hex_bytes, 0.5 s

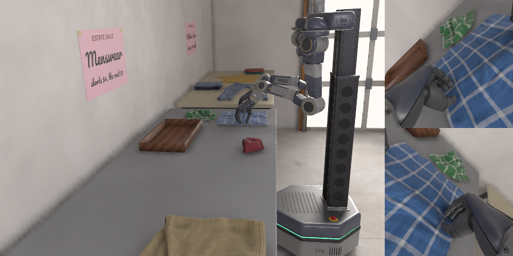R 316 579 2169, -3 100 0, -99 -3 14, 17, tips 15 31 125, 21 63 125, 4 63 125, -12 64 122, -28 65 109. L 272 579 1948, -2 100 1, 97 2 -25, 19, tips 15 -31 124, 21 -65 125, 4 -64 125, -12 -64 122, -27 -66 109. Base. Camera 1357, -2 30 95, 100 5 0

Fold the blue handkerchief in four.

8008107A88008008009FF7FE7B57FE8008427FF8008447FE80084480080185F8017F97F67AD800800800A0C7FE84F8037FA7C17FF8007BC8018007AA8007FF7AD800800800800
